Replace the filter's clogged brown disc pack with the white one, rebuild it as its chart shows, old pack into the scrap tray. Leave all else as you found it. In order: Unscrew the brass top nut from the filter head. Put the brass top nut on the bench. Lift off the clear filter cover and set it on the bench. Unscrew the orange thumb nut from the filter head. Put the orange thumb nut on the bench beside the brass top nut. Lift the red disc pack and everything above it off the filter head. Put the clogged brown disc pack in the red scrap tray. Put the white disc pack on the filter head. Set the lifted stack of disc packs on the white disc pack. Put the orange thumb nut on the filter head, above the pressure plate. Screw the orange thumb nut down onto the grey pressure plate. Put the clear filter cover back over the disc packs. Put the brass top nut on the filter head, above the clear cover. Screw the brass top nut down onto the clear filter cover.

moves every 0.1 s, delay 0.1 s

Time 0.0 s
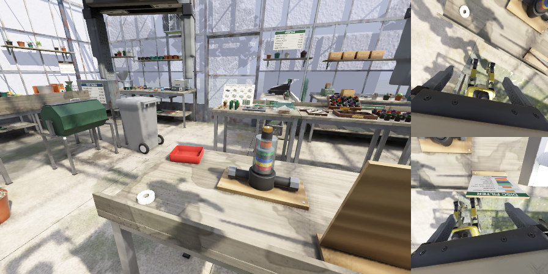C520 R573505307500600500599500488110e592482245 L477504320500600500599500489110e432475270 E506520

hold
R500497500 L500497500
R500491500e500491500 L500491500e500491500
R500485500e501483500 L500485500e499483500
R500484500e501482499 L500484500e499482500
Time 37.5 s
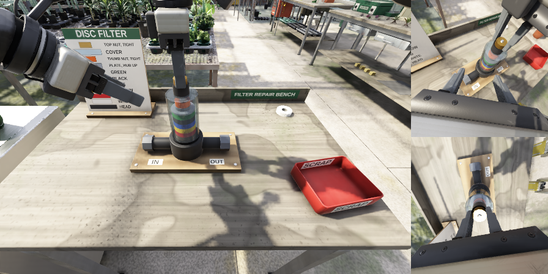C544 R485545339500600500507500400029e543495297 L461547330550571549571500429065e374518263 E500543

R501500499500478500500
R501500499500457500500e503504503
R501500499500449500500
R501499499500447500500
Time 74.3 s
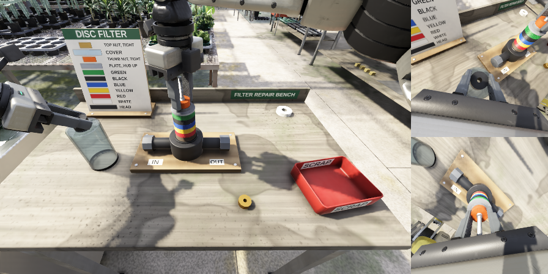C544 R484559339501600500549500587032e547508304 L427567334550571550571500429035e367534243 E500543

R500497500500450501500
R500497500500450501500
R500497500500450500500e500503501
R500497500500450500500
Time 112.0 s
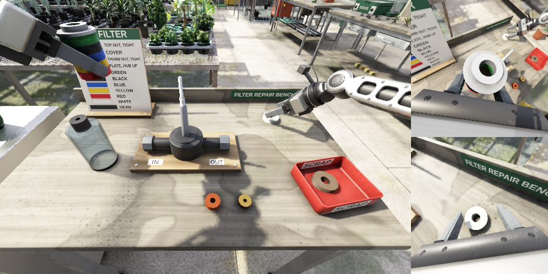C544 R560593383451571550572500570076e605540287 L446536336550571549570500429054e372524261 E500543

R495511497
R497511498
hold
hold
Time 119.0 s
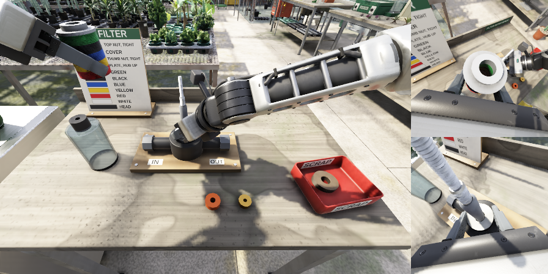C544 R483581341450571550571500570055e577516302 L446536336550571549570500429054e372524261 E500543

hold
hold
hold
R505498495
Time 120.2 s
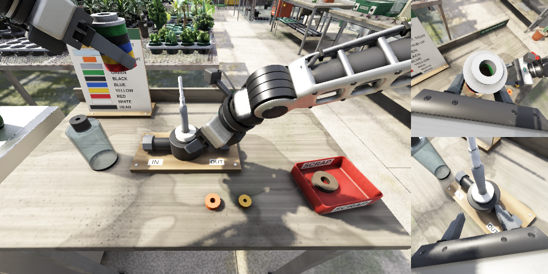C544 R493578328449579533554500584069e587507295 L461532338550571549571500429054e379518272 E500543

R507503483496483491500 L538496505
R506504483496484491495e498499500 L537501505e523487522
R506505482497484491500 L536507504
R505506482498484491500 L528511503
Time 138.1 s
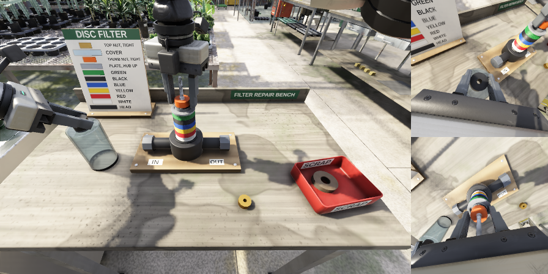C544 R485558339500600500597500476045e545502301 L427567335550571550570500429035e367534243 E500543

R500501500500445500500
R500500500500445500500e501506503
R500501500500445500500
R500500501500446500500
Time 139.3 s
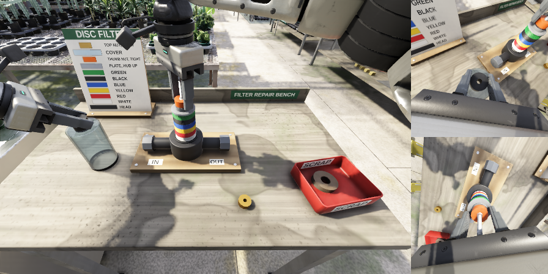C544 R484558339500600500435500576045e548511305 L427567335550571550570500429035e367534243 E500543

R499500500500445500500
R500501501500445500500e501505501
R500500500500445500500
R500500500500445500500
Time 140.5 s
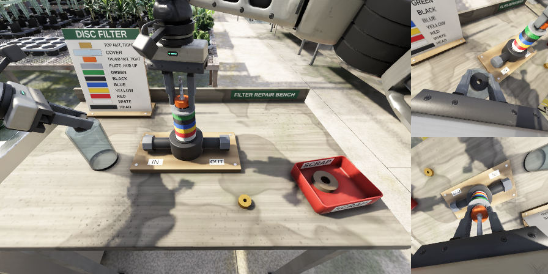C544 R484558339500600500405500530035e547512306 L427567335550571550570500429035e367534243 E500543

R501500501500555500500
R501500501500555500500e499493498
R501500500500555500500
R501500500500555500500
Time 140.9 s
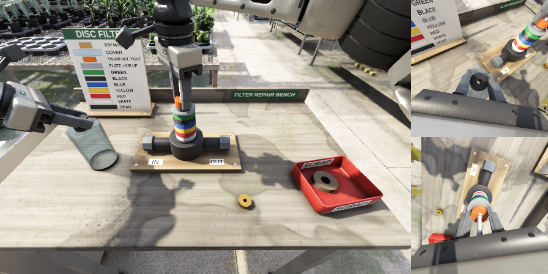C544 R484558339500600500458500591035e547510305 L427567335550571550570500429035e367534243 E500543

R501500500500555500500e500491497
R501500500499555500500
R501500500499555500500
R501500500499555500500e498493497
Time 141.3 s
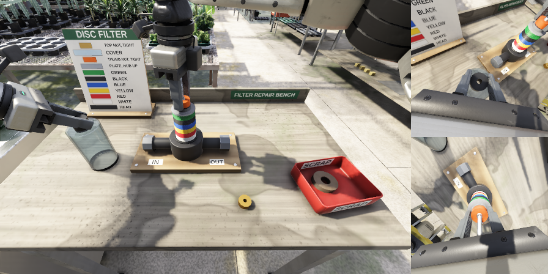C544 R484558340500600500540500592035e547507304 L427567335550571550570500429035e367534243 E500543

R501500500499555500500
R501500500499555500500
R501500499499555500500e498491496
R500500499499555500500
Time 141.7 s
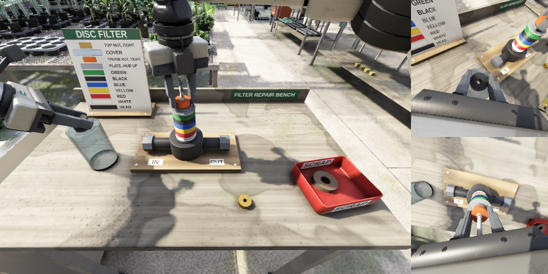C544 R484558340500600500595500532035e546504302 L427567335550571550570500429035e367534243 E500543

R500500499499555500500
R500500499500555500500e497491495
R500500499500555500500
R500501499500554500500e497491494
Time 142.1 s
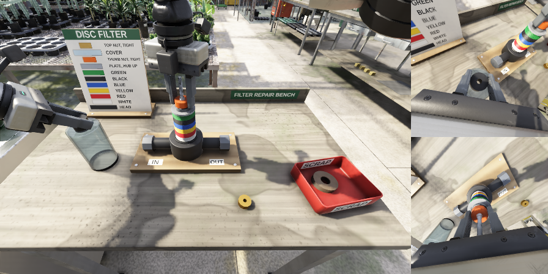C544 R484558340500600500587500451035e545501300 L427567335550571550570500429035e367534243 E500543

R500501500500554500500
R500501500500555500500e496490494
R500501500500551500500
R500500500500532500500
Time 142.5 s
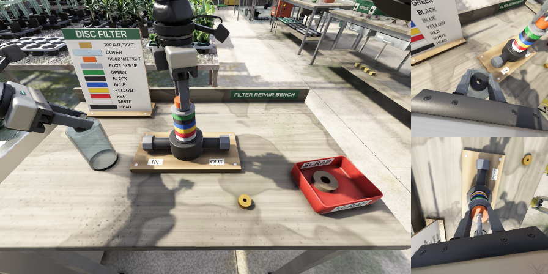C544 R484559340500600500522500402035e543497298 L427567335550571550570500429035e367534243 E500543

hold
hold
R499500500500500500500
hold
R500500500500496500510
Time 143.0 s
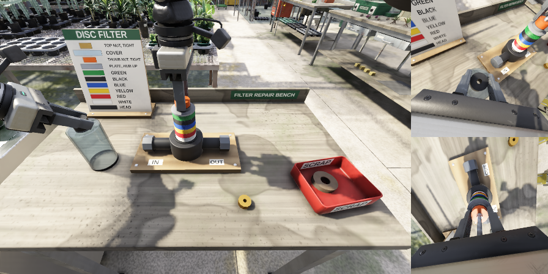C544 R484559340500600500494500400035e542496297 L427567335550571550570500429035e367534243 E500543

R500500500500477500500
R500500500500456500500e504506504
R500501500500447500500
R500501500500446500500e504508505
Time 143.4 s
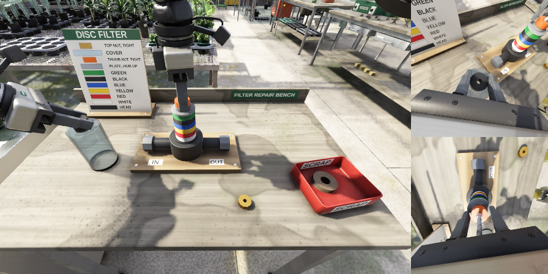C544 R484559339500600500528500404045e543497298 L427567335550571550570500429035e367534243 E500543

R500500501500445500500
R500500500500445500500e503508504
R500500500500446500500
R499500500500445500500
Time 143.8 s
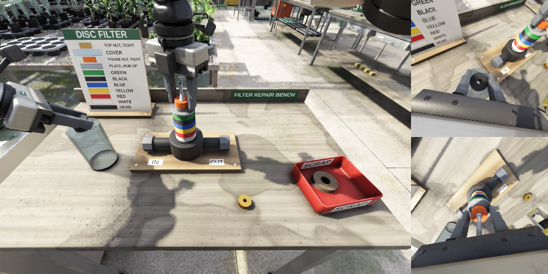C544 R485558339500600500590500457045e545501301 L427567335550571550570500429035e367534243 E500543

R499501501500445500500e502507504
R500501500500445500500
R500500500500445500500
R500500501500446500500e500507503
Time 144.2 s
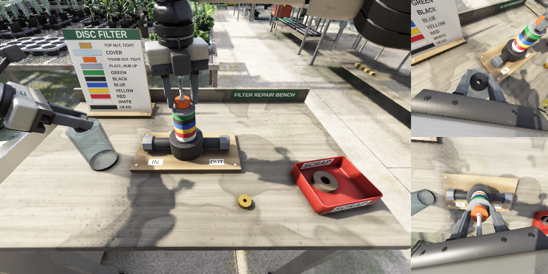C544 R484559339500600500592500538045e547505303 L427567335550571550570500429035e367534243 E500543

R500500501500446500500
R500500500500445500500e499505503
R500500500500445500500
R500500500500445500500
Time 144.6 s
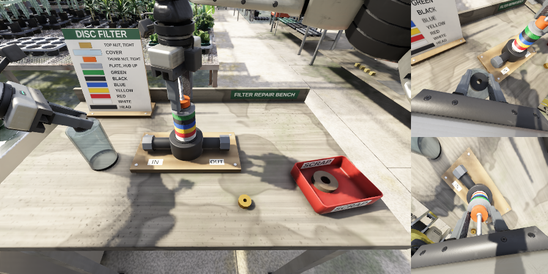C544 R485558340500600500534500594045e547508304 L427567335550571550570500429035e367534243 E500543

R500501500500445500500e500505502
R500501500500446500500
R499500500501446500500
R500500500501445500500e499505503
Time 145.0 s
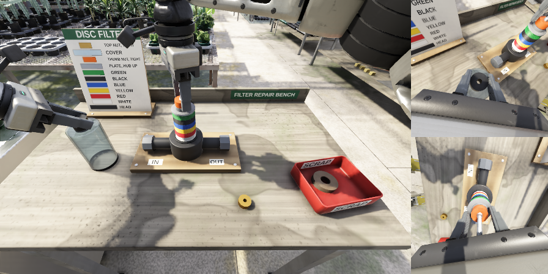C544 R485559339500600500453500588045e547510305 L427567335550571550570500429035e367534243 E500543

R500500500500445500500
R500500501500445500500e500504501
R500500501500445500500
R499500500500445500500
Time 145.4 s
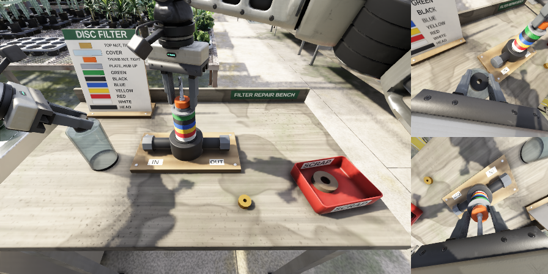C544 R485558340500600500403500524045e548513306 L427567335550571550570500429035e367534243 E500543

R499501500500445500500e500503501
R500501500500453500480
R500500500500492500500
R500500500500533500500
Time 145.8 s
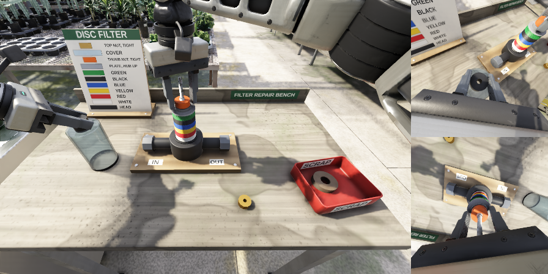C544 R484559339500600500415500447043e548515306 L427567335550571550570500429035e367534243 E500543

R500500501500552500500e500494498
R500500501500555500500
R500500501500555500500
R500500501500555500500e501494498
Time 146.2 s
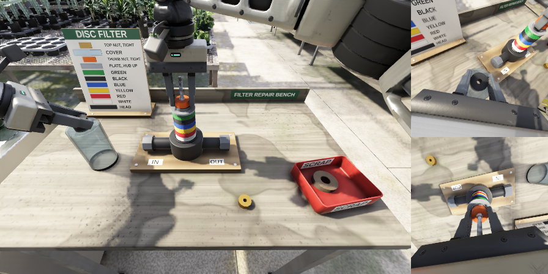C544 R484558339500600500400500509034e548513306 L427567335550571550570500429035e367534243 E500543

R500500501500555500500
R501500501500555500500
R501500500500555500500e499492498
R501500500500555500500
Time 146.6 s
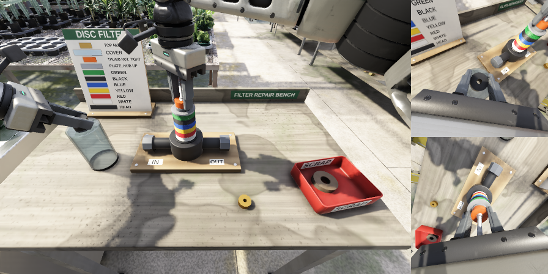C544 R484559339500600500440500580034e548511305 L427567335550571550570500429035e367534243 E500543

R501500500500555500500
R501500500500555500500e498493498
R501500500499555499500
R501500500499555500500
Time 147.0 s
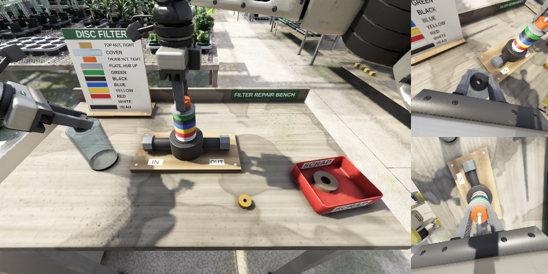C544 R484559339500600500520500598034e547508304 L427567335550571550570500429035e367534243 E500543

R501500500500555500500e499492497
R501500500499553500500
R501500500499542500500
R501500500499530500500e498493497
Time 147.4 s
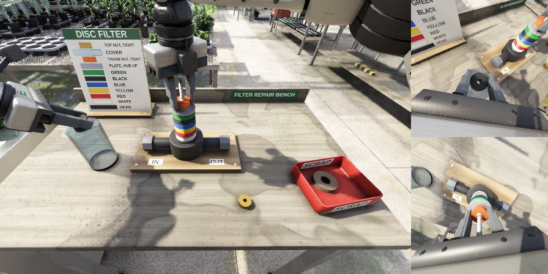C544 R484559340500600500585500552034e547506303 L427567335550571550570500429035e367534243 E500543

R500500500499524500500
R500500500499523500500
R500500500499523500500
R500500500500524500500
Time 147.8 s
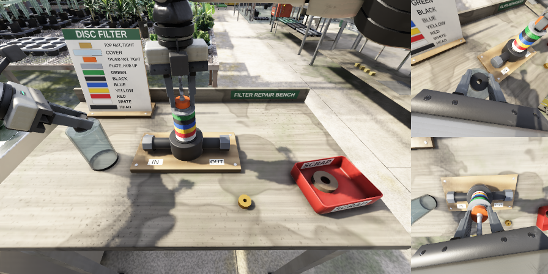C544 R484559340500600500599500514034e546503302 L427567335550571550570500429035e367534243 E500543

R500500500500524500500
R500500500500522500500
R500500500500517500500
R500500500500512500500
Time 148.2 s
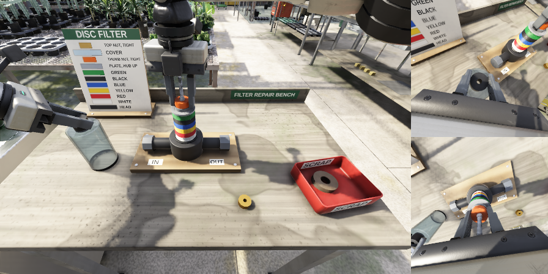C544 R484559340500600500598500480034e546503302 L427567335550571550570500429035e367534243 E500543

R500500500500509500500
R500500500500508500500
R500500500500509500500e499496498
R500500500500509500500
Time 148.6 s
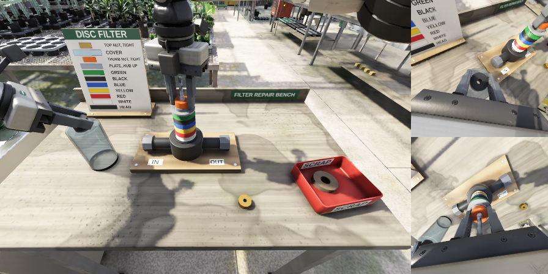C544 R484559340500600500594500466034e546502301 L427567335550571550570500429035e367534243 E500543

R500500500500509500500
R500500500500509500500
R500500499499508500500
R500500499499508500500
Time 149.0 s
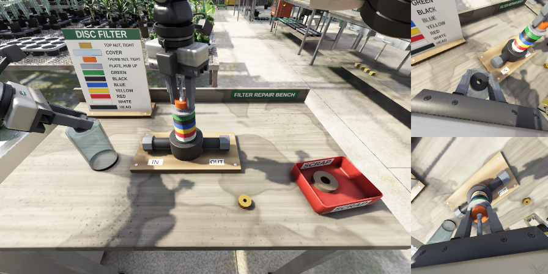C544 R484559340500600500589500454033e545501301 L427567335550571550570500429035e367534243 E500543

R500500499500508500500
R500500499500509500500
R500500500500497500500 L500500500500500500500
R500500500500493500490
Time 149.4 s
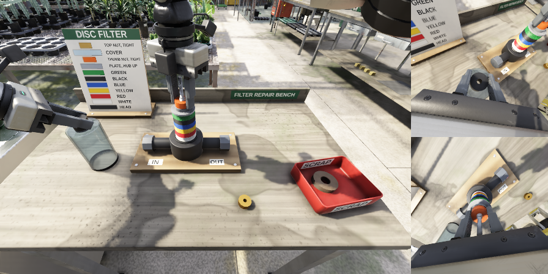C544 R485559340500600500583500445033e545501301 L427567335550571550570500429035e367534243 E500543

hold
hold
hold
R500500500500507500500
R500500500500515500500
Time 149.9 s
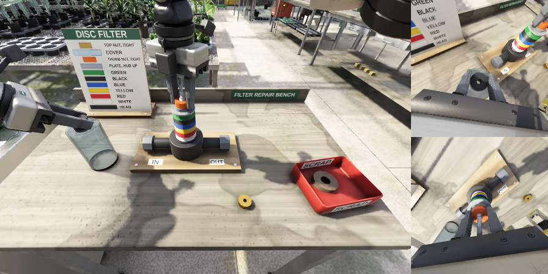C544 R484559340500600500586500449032e545501301 L427567335550571550570500429035e367534243 E500543

R500500500500519500500
R500500500500518500500
R500500500500511500500
hold
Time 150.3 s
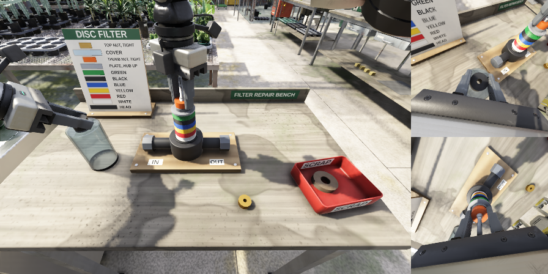C544 R485559340500600500572500431032e545501301 L427567335550571550570500429035e367534243 E500543

hold
R500500500500509500500e498496498
R500500500500517500500
R500500500500519500500
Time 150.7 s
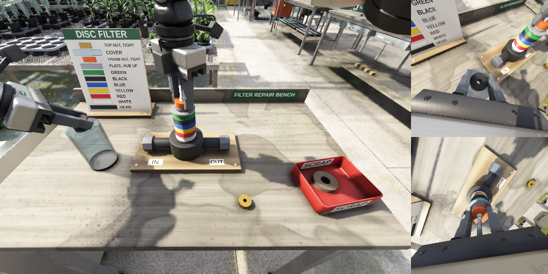C544 R485559340500600500566500425033e545500300 L427567335550571550570500429035e367534243 E500543

R500500500500518500500
R500500500500511500500
hold
R500500500500502500500
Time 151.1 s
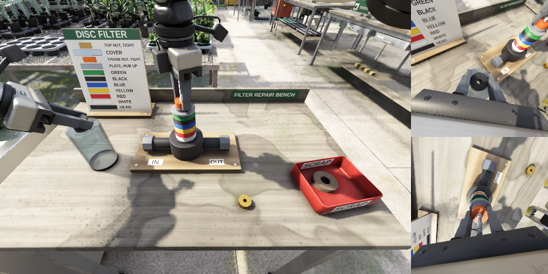C544 R485559340500600500548500412032e545499300 L427567335550571550570500429035e367534243 E500543

hold
hold
R500500500500508500500
R500500500500516500500
